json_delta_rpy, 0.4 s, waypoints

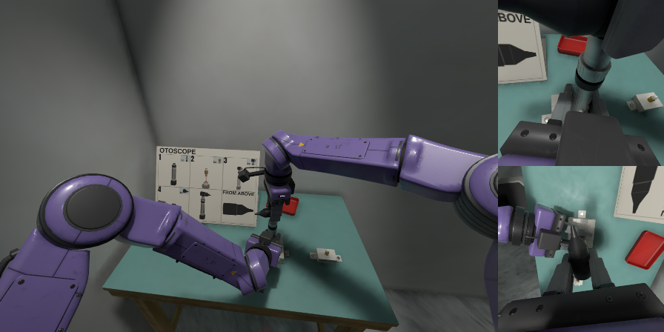R 535 -84 196, 0 1 -100, 99 12 0, 29. L 542 -88 78, 81 -38 -46, -43 -90 -1, 30. Camera 139 -2 614, 84 -2 -54, -2 -100 0

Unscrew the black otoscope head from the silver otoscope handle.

{"right": {"position": {"x": 0.6, "y": -0.6, "z": -0.1}, "rotation": {"roll": -0.6, "pitch": -0.5, "yaw": 64.1}, "grip": 0.20}, "left": {"position": {"x": 0.7, "y": 0.2, "z": -0.3}, "rotation": {"roll": -0.4, "pitch": 0.1, "yaw": 0.1}, "grip": 0.21}}
